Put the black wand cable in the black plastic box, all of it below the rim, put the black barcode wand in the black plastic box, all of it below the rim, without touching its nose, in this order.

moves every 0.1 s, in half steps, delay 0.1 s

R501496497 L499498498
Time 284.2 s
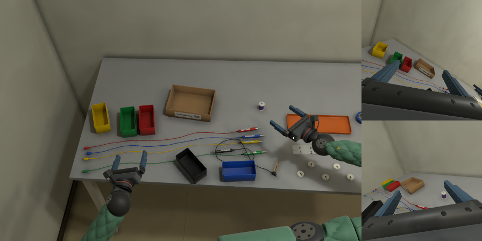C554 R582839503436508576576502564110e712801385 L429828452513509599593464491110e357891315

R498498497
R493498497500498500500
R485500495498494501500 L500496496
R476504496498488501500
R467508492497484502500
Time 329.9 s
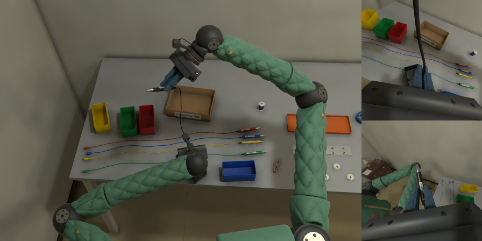C554 R468750465429557458449500586013e605797488 L487847467489565576599500515002e377836388

R509556488 L528544434495494499500
R501572506e526546508 L522558454490490499500
R492584526 L512570477486486497500e518550515
R476586557 L492570507484482496500e515554510
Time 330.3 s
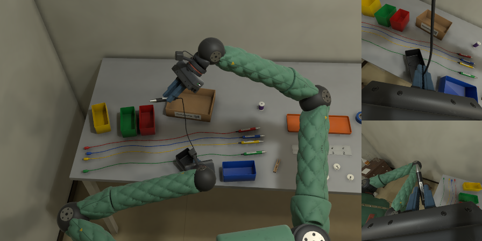C554 R468766465429557458449500586013e610804489 L492860456485570570598499522002e380842391

R462576576 L476562533484480496500
R455554581 L465544554484482496500
R457534572 L461530563485484495500
R464526564 L463528562490488495500
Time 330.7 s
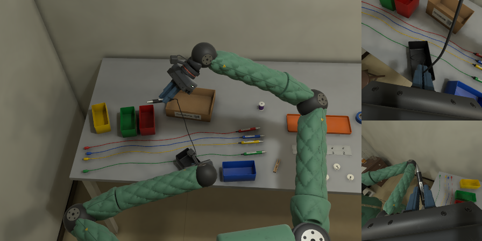C554 R461778480430557458448500586013e605812492 L487870464479577560594500533002e382848392

R468530559 L466534560491488496500
R474542550 L473542549493490497500
R481548539 L483546538493494497500
R488540523e493526504 L488542523496498498500
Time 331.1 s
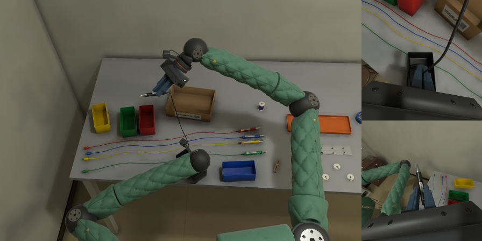C554 R455786492430557458449500586013e601817493 L481879476477582553591500541002e383853392

R493528511 L494530513497500499500
R497512502 L497512502
L499502498
hold
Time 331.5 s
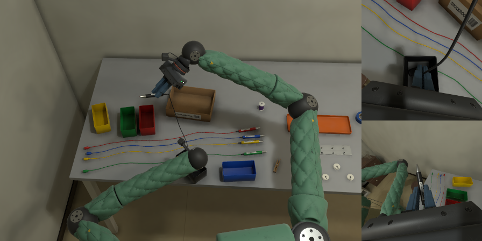C554 R454792495430557458449500586013e601818493 L480884479477583551591500541002e383855392

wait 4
R501496497
hold
hold
R498496497
L501496497500498500524
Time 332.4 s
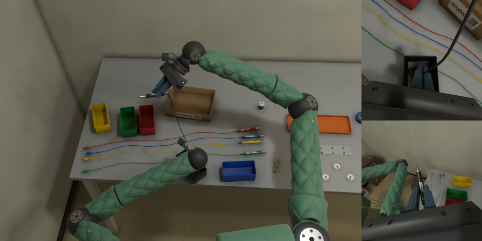C554 R454792495430557458449500586013e601818493 L480884479477583551591500541002e383855392

hold
hold
L499498498
R501496495 L500496496
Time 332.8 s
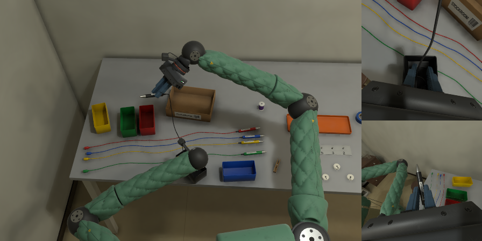C554 R454792495430557458449500586013e601818493 L480884479477583551591500542026e383855392

R506496483 L504482488
R510494466 L508464479
R518490445 L514440466502502499500
R527488428 L519424458504504500500
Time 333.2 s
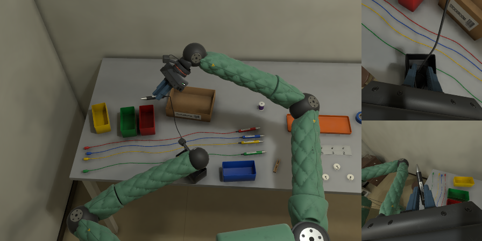C554 R456791490429557458449500586013e604818493 L481878475477583551591500541026e383852393

R529486420 L518416464514510503500
R526488424e523500496 L513418476520518507500
R521490438e519496496 L510418482526522508500
R513492460 L511422487527522507500
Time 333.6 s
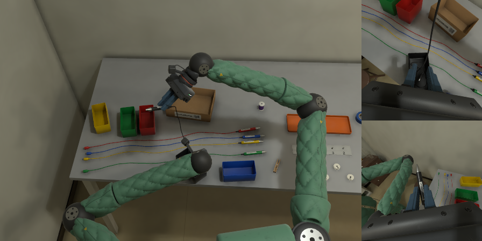C554 R462789475429557459449499586013e611817491 L485862470480575563595499531026e380843391

R507496477 L512424488528522509500
L509428488526522508500e480480479
L505442490520516507500
R498496497 L505462492514512503500
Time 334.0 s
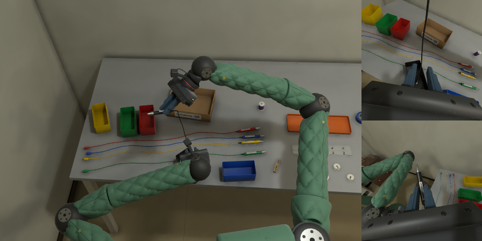C554 R463789473430557458449500586013e612817491 L487847468487561578599500516026e377837388

L504478495
hold
hold
hold
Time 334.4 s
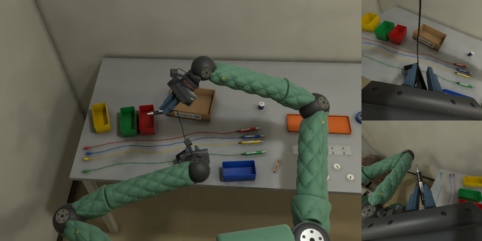C554 R463789473430557458449500586013e611816491 L487846468489559580599500514026e376836387

hold
L491500512503500501518
L484500531
L475502552504500500500
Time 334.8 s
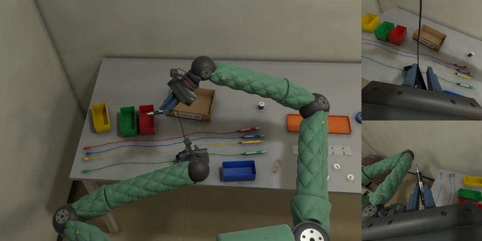C554 R463789473430557458449500586013e611816491 L486846471488558580599500514044e376836387

L473504560504500500500
L475504555
L481500539503500501500
L491498520
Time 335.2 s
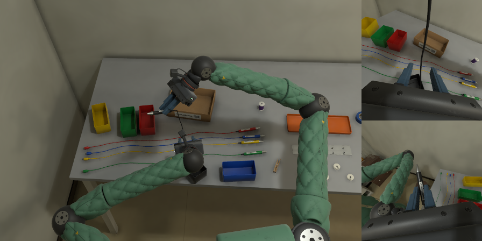C554 R462789473430557458449500586013e611816491 L481847482488557581599500514044e375838386

hold
hold
L497502507
L496510516
L496514521
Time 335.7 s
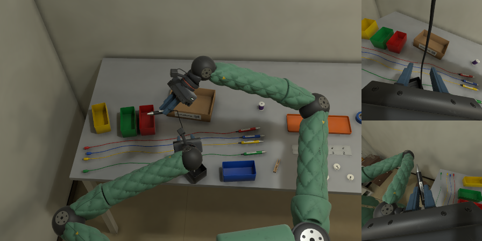C554 R463789473430557458449500586013e611816491 L480849485488557582599500514044e376838386

L496510516
L498504508
hold
hold
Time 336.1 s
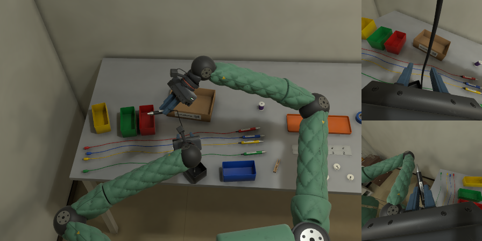C554 R462789473430557458449500586013e611816491 L480850487488557582599500514044e376840387

hold
L499498498502500499460
L499498498502500499460
L498498497500500500460
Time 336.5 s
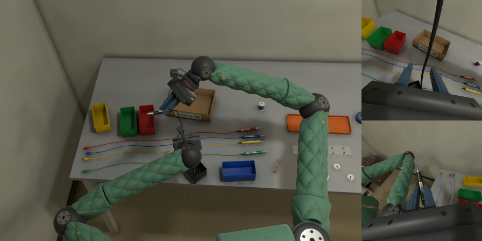C554 R463789473430557458449500586013e611816491 L480851487489556582599499514025e376840387

L500496496500500500475
hold
hold
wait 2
R476494533 L488490503
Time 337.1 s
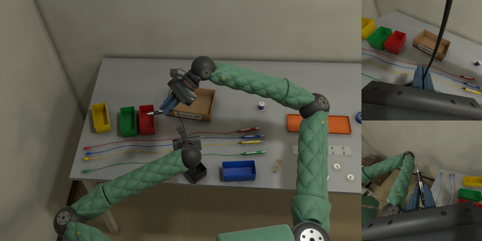C554 R463789473430557458449500586013e611816491 L480850487489556582599499514001e376840387

R449496570 L475486513
R431516602e420512515 L463496527503500501500
R430542609e428522513 L462518534
R455568592 L484540519
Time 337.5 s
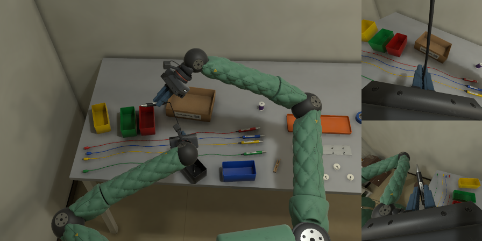C554 R453791488430557458448500586013e599818493 L475850491488555582599499514001e374840384

R481582562 L505552497
R510566520 L526542473
R521540485 L530528461500500500500
R522516471 L525514464
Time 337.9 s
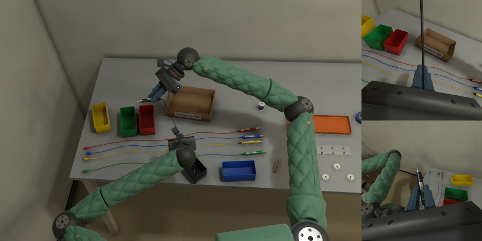C554 R451807498429557458449500586013e601826494 L477860490488555582599499514001e374846384

R514508473 L517508474
R506502487 L506502487
hold
L501498497498500501500
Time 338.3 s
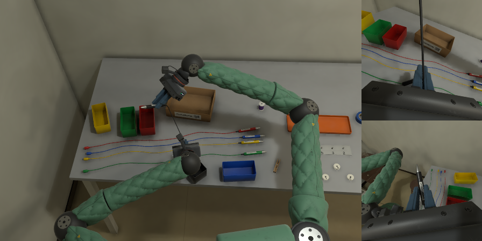C554 R453808495429557458449500586013e604827494 L479861486488556582599499514001e375847384

hold
L501496497500500500500
hold
L499498498500500500517
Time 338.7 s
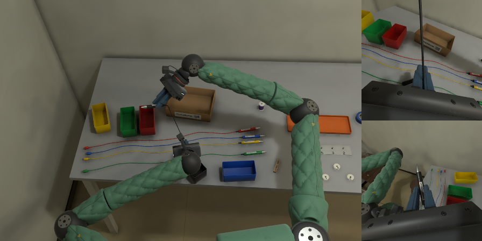C554 R453808495429557458449500586013e604827494 L479861486488556582599500514001e375846385

hold
hold
L500496496
L500494493
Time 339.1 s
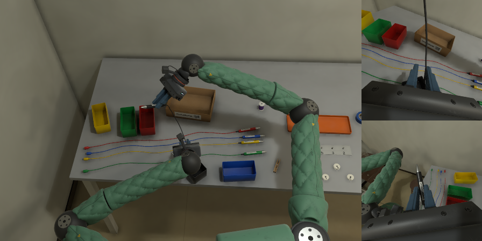C554 R453808495430557458449500586013e604827494 L479862487488556582599500514018e375846385

L502488485
L503480475
L503478470
L502480473
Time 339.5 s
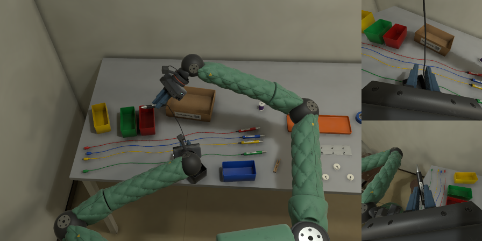C554 R453808495430557458449500586013e604827494 L480859483488556582599500514018e374845384

hold
L500494493
hold
hold
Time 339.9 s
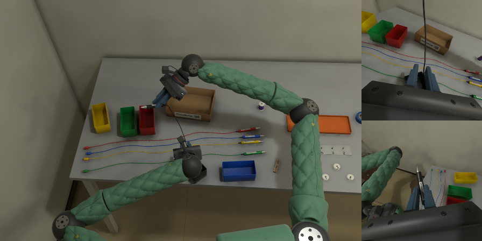C554 R453808495430557458449500586013e604827494 L480858481488556582599500514018e374844384

R500496496 L499496498
hold
hold
hold
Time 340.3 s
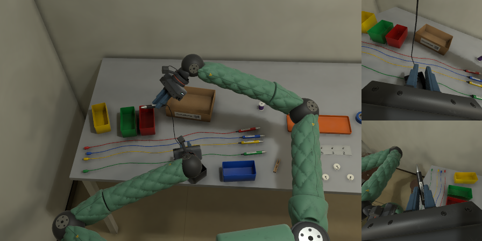C554 R453808495430557458449500586013e604827494 L480858481488556582599500514018e374844384

hold
hold
hold
L493502509496498498526
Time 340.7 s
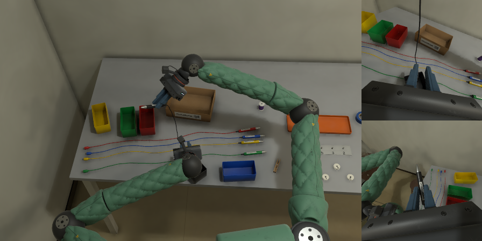C554 R453808495430557458449500586013e604827494 L480858481488556582599500514018e374844384

L487510522492494498500
L479518538486490497500
L474524550482488497500
L469526558478488494500
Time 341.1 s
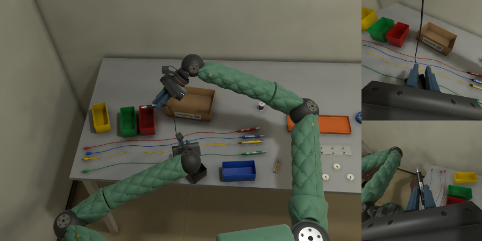C554 R453808495430557458449500586013e604827494 L477861487485562577598499519018e376844387

L470526555481488495500
L476520542485490495500
L486512527489494497500
L491502512
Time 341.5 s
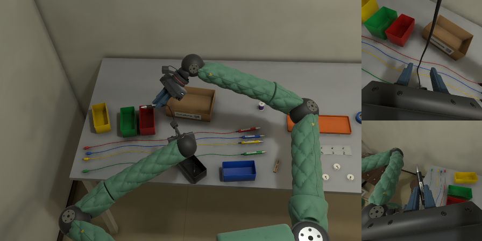C554 R453808495430557458449500586013e604827494 L472866498482572567596499527044e380845390

hold
L498498497500500500500
hold
L501496497500500500460
L501496497500500500460
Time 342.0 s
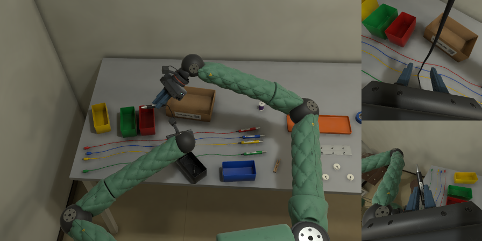C554 R453808495430557458449500586013e604827494 L471867499482573565596499527044e380845390

L501496497500500500460
L499498498500500500470
hold
hold
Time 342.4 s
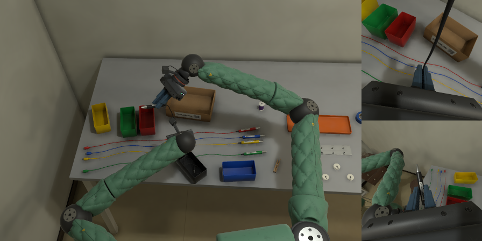C554 R453808495430557458449500586013e604827494 L471867499482573565596500527002e380845390

hold
hold
R500496493 L503492489505504501500
R501496486 L508486479511512503500
R506494471 L513482464518518503500
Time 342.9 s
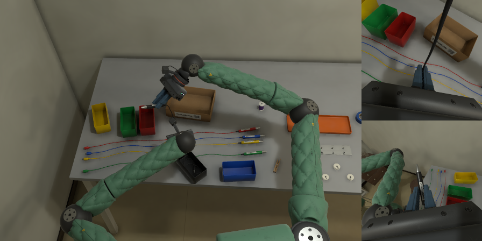C554 R453808494430557458449500586013e604827494 L471866498483572567597500525002e378845389

R510492459 L519480454524520504500
R520492451 L526482442524514504500
R525498445e526502496 L532486437523506503500e490528483
R532506441 L538496435515500502500
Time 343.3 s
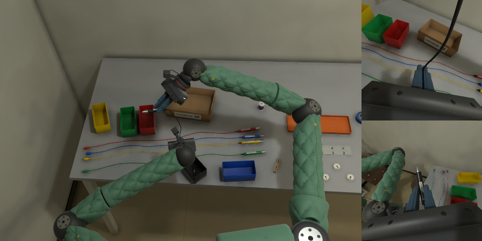C554 R456807486429557459449499586013e609826493 L476863488489560579599500514002e374847383

R534514440 L538506435
R533518446 L535512442500500500500
R530518449 L532516448495500499500
R523514461 L523514461
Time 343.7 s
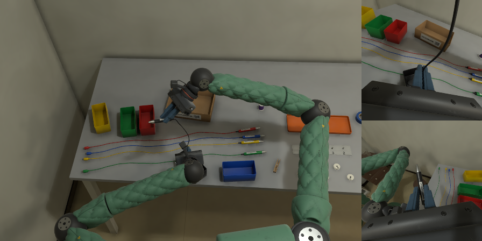C554 R463811475429557459449499586013e618828491 L483865476489556582599499514002e375850384

R516508472 L517510474496500500500
L508504486497500499500
R503498493 L503500493
hold
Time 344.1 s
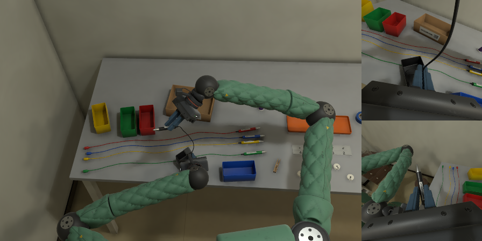C554 R465813471429557458449500586013e620829490 L486867472489559580599499514002e376851385

hold
R491516512502510496500 L499508498490498499500
R481538527505520492500 L500522500482494497500
R476554538506528487500e498492501 L499530503476486496500
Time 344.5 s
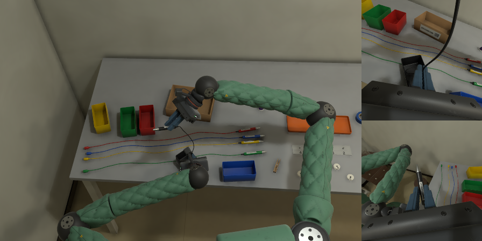C554 R464817474429560464455500589013e620828490 L486869472488564576599499516002e377851386

R477556539506532487500e496484500 L498532504475478494500
R477560544507538484500 L496534505475474494500
R477562544506540483500 L495536503475474494500
R479564536505540481500 L492540502477476493500
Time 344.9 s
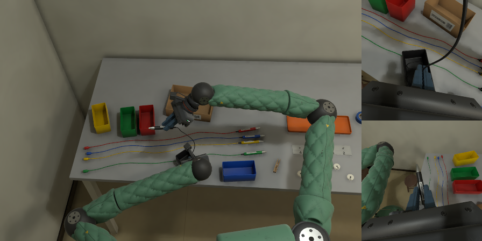C554 R459829483429568483478500597013e619824490 L486877473480576561595499532002e383854392

R485560525504536484500 L489544502481478492500
R492550514503532486500 L493540500487488494500
R497538507502526487500 L498530497491496496500
R498520501 L498514497
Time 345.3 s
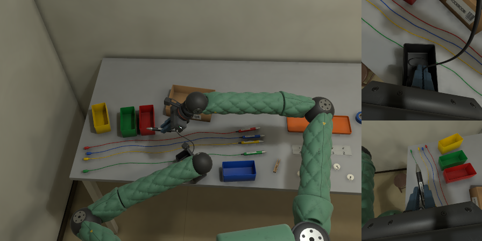C554 R457841488435576500500500600013e617821491 L484885474478583550591499541002e385859393

R499506498501504497500
hold
hold
L501498497500500500518
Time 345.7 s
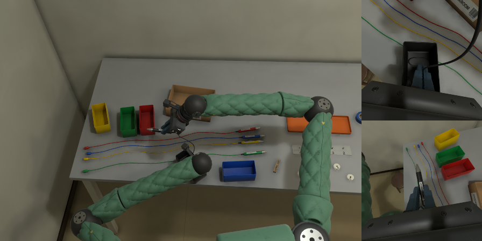C554 R457842488436577502502500600013e616821491 L484886474478584550591500541002e385859393

hold
hold
L499496498
L501494497
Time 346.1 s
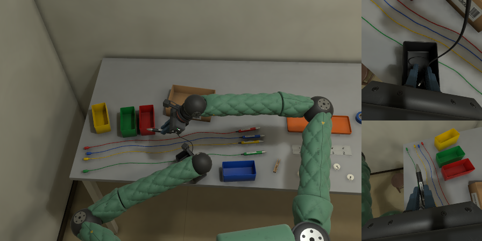C554 R457842488436576502502500600013e616821491 L484886473478584550591500541020e385859393

L504480488
L510462473503502501500
L515444456511508503500
L516438441519514508500
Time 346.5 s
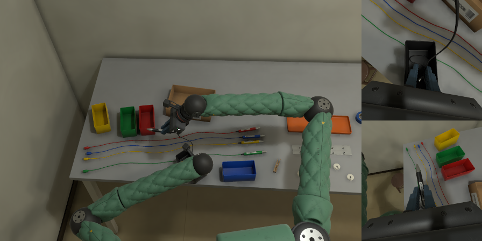C554 R457842488436576502502500600013e616821491 L486880469478582553592499539020e384856393

L503436435521522508500
R498496497500502500500 L486440438519530508500
R499498498500510500500 L461442442513536502500e422484412
R499500503501520502500 L445446447507542500500e412490387
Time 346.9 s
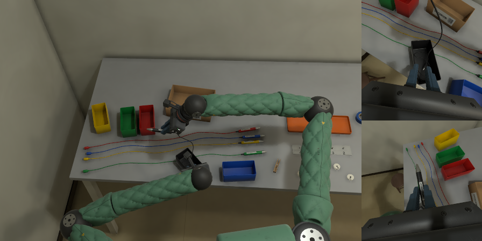C554 R457842488436576503505500600013e616821491 L484868457487574566598499521020e374850383

R500502504501530502500 L435446446506544499500
R503504505499536503500 L436446447506546499500
R506504506502538503500e493488500 L440448450504544500500
R507504508502540503500 L444450454505540501500
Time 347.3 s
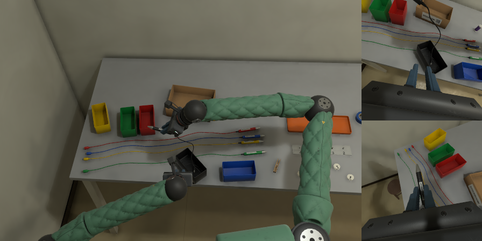C554 R458843489437575518528500596013e617818490 L471858447508571570599499489020e357846356

R508502505502540503500 L457462463504530500500
R508504505502540503500 L470474474502522499500
R508504505501534502500 L486486488
R508504505501526502500
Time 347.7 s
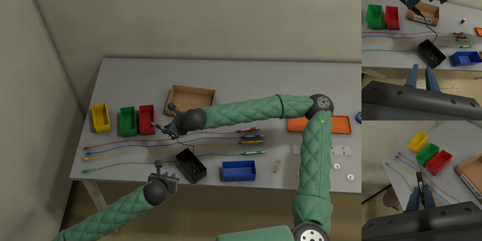C554 R459844491443574537554500584013e614817491 L465852441520570569596499473020e350844340

R505500501501516502500 L502498499
hold
hold
hold
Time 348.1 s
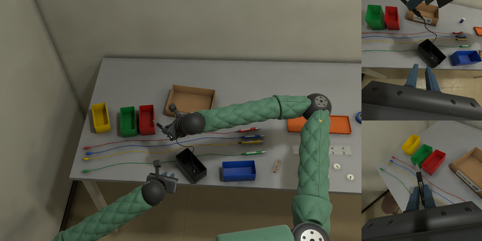C554 R460845491444573540558500581013e613816491 L464852441520570569596499473020e350844340

hold
hold
R502498499
R503498501 L503498501
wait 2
